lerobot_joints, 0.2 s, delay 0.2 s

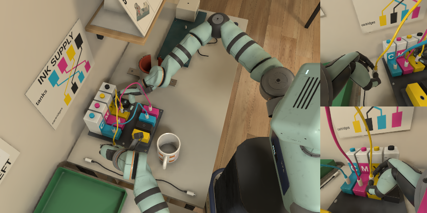R joints 87 82 -86 105 33 -24 145, 659 -236 863, 34 71 -61, 90 -43 0, 4, tips 14 25 91, 16 45 91, 6 37 56. L joints 100 37 -71 80 80 -57 96, 661 -72 903, -4 -53 -84, -100 7 0, 3, tips 14 -28 91, 16 -49 91, 5 -37 55. Torso joints 131. Base. Camera 500 253 1739, 0 -50 -87, -100 -1 0
{"right_j1.pos": 87.5, "right_j2.pos": 81.6, "right_j3.pos": -85.8, "right_j4.pos": 104.9, "right_j5.pos": 33.4, "right_j6.pos": -24.3, "right_j7.pos": 144.6, "right_grip.pos": 5, "right_thumb_x.pos": 14.2, "right_thumb_y.pos": 24.6, "right_thumb_z.pos": 91.0, "right_index_x.pos": 16.2, "right_index_y.pos": 45.3, "right_index_z.pos": 91.3, "right_middle_x.pos": 5.6, "right_middle_y.pos": 36.8, "right_middle_z.pos": 55.7, "left_j1.pos": 100.5, "left_j2.pos": 36.5, "left_j3.pos": -71.2, "left_j4.pos": 79.6, "left_j5.pos": 79.9, "left_j6.pos": -57.0, "left_j7.pos": 95.8, "left_grip.pos": 4, "left_thumb_x.pos": 14.0, "left_thumb_y.pos": -27.5, "left_thumb_z.pos": 90.7, "left_index_x.pos": 15.7, "left_index_y.pos": -48.5, "left_index_z.pos": 91.1, "left_middle_x.pos": 5.4, "left_middle_y.pos": -37.4, "left_middle_z.pos": 54.9, "t1.pos": 131.1, "forward.pos": 0.0, "left.pos": 0.0, "turn_left.pos": 0.0}

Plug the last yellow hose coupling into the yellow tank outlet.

{"right_j1.pos": 87.2, "right_j2.pos": 82.0, "right_j3.pos": -85.8, "right_j4.pos": 104.9, "right_j5.pos": 33.2, "right_j6.pos": -23.8, "right_j7.pos": 144.4, "right_grip.pos": 1, "right_thumb_x.pos": 13.8, "right_thumb_y.pos": 25.4, "right_thumb_z.pos": 90.2, "right_index_x.pos": 16.3, "right_index_y.pos": 41.7, "right_index_z.pos": 89.4, "right_middle_x.pos": 5.6, "right_middle_y.pos": 36.9, "right_middle_z.pos": 56.7, "left_j1.pos": 100.5, "left_j2.pos": 36.5, "left_j3.pos": -71.1, "left_j4.pos": 79.5, "left_j5.pos": 79.9, "left_j6.pos": -57.0, "left_j7.pos": 95.7, "left_grip.pos": 0, "left_thumb_x.pos": 14.8, "left_thumb_y.pos": -30.1, "left_thumb_z.pos": 89.6, "left_index_x.pos": 16.2, "left_index_y.pos": -45.5, "left_index_z.pos": 89.4, "left_middle_x.pos": 5.5, "left_middle_y.pos": -37.4, "left_middle_z.pos": 54.7, "t1.pos": 131.1, "forward.pos": 0.1, "left.pos": 0.1, "turn_left.pos": 0.0}
